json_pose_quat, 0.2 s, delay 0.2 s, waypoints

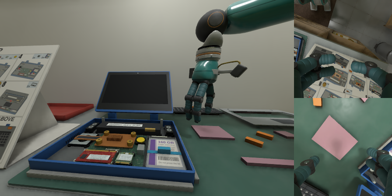R 422 -256 70, -2 2 -100, -42 91 3, 87, tips 0 -53 146, 12 51 147, -12 51 147. L 370 342 251, 0 1 -100, 1 100 1, 24, tips 0 22 129, 12 -20 131, -12 -20 130. Base. Camera 188 -24 165, 95 -25 -18, -25 -97 0
{"right": {"position": [0.422, -0.256, 0.070], "rotation": [0.006, 0.214, -0.977, -0.014], "gripper": 0.087, "thumb": [0.000, -0.053, 0.146], "index": [0.012, 0.051, 0.147], "middle": [-0.012, 0.051, 0.147]}, "left": {"position": [0.370, 0.342, 0.251], "rotation": [0.001, 0.003, 1.000, 0.004], "gripper": 0.024, "thumb": [0.000, 0.022, 0.129], "index": [0.012, -0.020, 0.131], "middle": [-0.012, -0.020, 0.130]}, "base": [0.000, 0.000, 0.000]}

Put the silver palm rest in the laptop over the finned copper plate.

{"right": {"position": [0.413, -0.308, 0.069], "rotation": [0.008, 0.356, -0.934, -0.013], "gripper": 0.088, "thumb": [0.000, -0.054, 0.146], "index": [0.012, 0.052, 0.147], "middle": [-0.012, 0.052, 0.147]}, "left": {"position": [0.371, 0.342, 0.250], "rotation": [-0.002, 0.002, 1.000, 0.002], "middle": [-0.012, -0.020, 0.131]}}
